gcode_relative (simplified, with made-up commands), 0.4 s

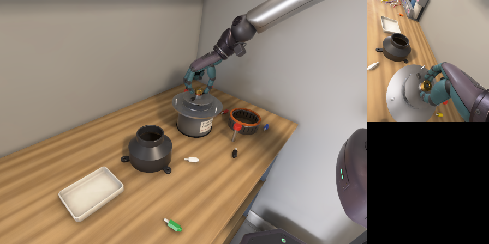R 603 -31 166, -1 -1 -100, 81 59 -1, 38, tips 15 21 124, 23 73 125, 6 73 125, -10 40 66, -21 39 60. Base. Camera 307 546 483, 42 -70 -58, -82 -56 8

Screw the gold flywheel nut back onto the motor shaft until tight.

G91 G1 X-0.1 Y0.1 Z0.2 A0.2 B-0.1 C46.9 S37.7
